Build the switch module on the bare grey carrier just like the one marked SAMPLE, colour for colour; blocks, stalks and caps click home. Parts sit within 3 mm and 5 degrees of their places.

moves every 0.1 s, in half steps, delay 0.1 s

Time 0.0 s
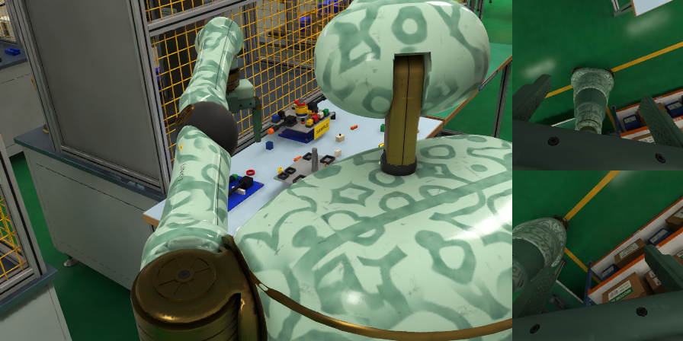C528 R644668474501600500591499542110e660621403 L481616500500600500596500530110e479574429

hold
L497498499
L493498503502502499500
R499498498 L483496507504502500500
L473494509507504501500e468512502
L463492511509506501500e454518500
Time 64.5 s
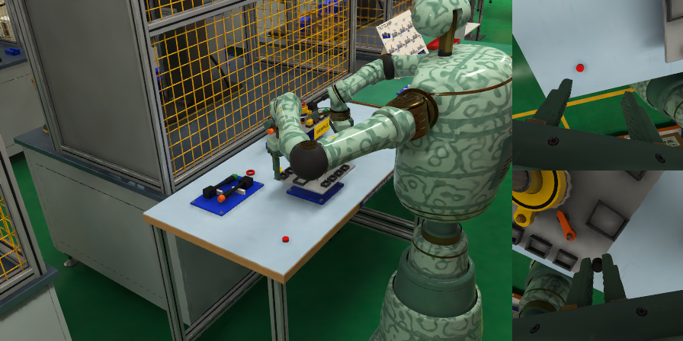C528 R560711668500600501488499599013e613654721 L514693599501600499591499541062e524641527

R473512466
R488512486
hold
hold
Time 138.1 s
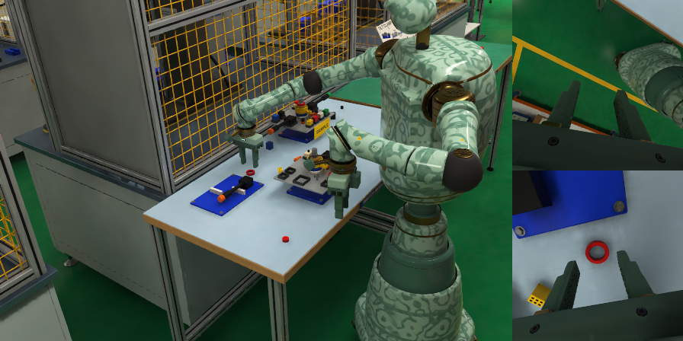C528 R480732695500600500421499562048e545666726 L547693547502600501538498593043e602639500

hold
hold
R502522499
R503542501
R503540501
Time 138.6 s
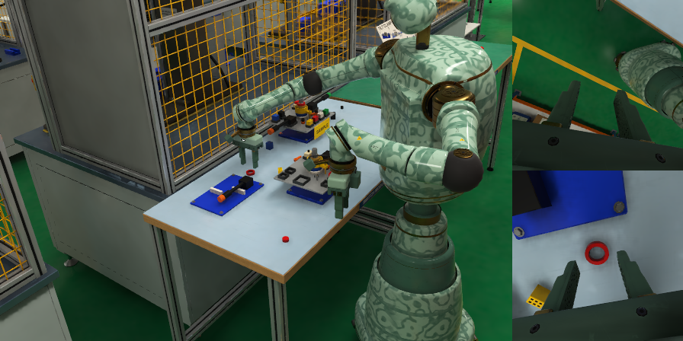C528 R480733695499600500421499562048e545667726 L547693547502600501538498593043e602639500

R500524500
R500512500500500500500
R502506499
hold
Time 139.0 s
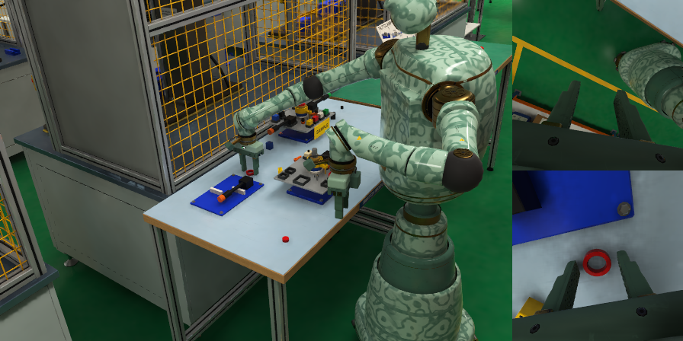C528 R480740696500600500421500562048e545670723 L547693547502600501538498593043e602639500

hold
R500500500500500500460
R500500500500500500460
R500498500500500500461
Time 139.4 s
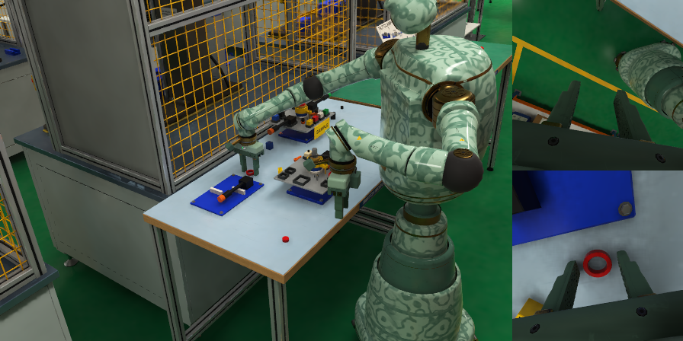C528 R480741696500600500421500562039e545670723 L547693547502600501538498593043e602639500

hold
hold
hold
R506476498
R514452492
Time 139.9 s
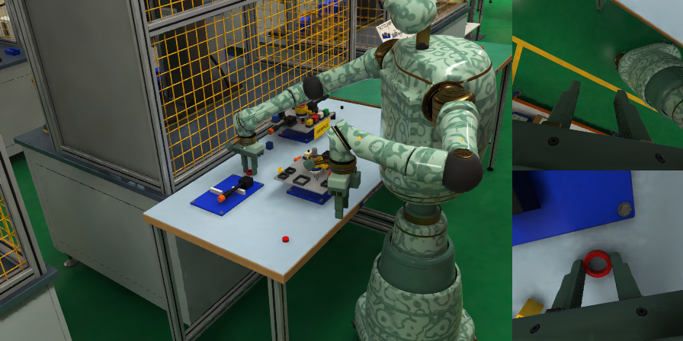C528 R480741695500600500421500562033e545670723 L547693546502600501538498593043e602639500

R536436478
R560432462
R576430453
R582428448
